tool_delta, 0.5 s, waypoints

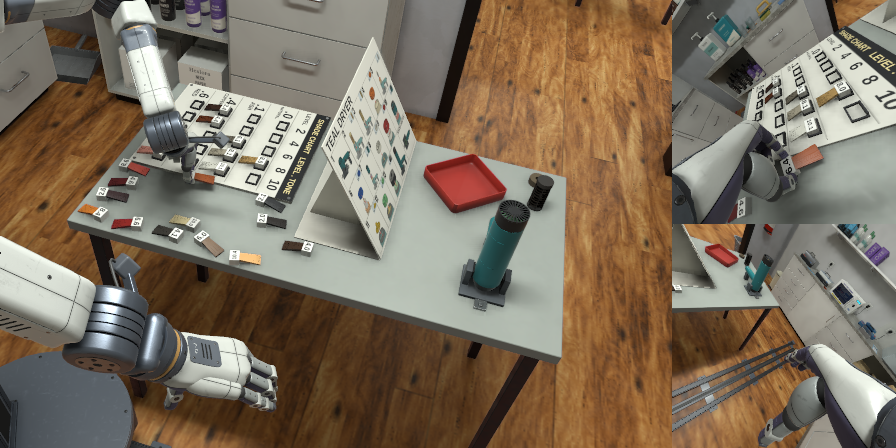R -81 740 398, 0 100 0, 96 0 27, 96, tips 15 -12 123, 21 106 124, 4 106 125, -13 107 122, -28 104 102. L -239 981 1066, 0 100 0, 2 0 -100, 12, tips 15 -27 124, 15 -64 125, 7 -44 69, -10 -40 61, -21 -39 55. Base. Camera 1827, 7 72 69, 100 -9 0

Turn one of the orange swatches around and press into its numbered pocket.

R500500500 L504465477500500580488t501488497i502512497m500500497r500500497l500499497 B500500500
